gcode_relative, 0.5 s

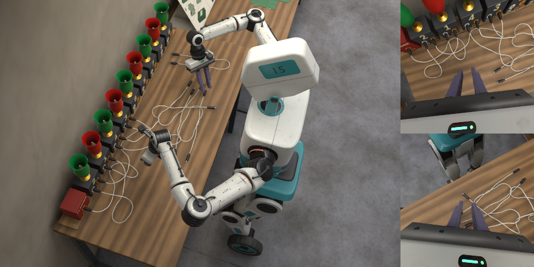R 378 -215 124, -31 27 -91, 65 76 0, 27. L 486 248 179, 27 -7 -96, -24 -97 0, 27. Base. Camera 103 968 1804, 12 -48 -87, -96 -29 3

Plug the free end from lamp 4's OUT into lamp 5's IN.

T1 G91 G1 X-29.5 Y22.7 Z-34.2 A1.5 B2.4 C42.1 S26.5
T2 G91 G1 X-0.3 Y0.5 Z0.3
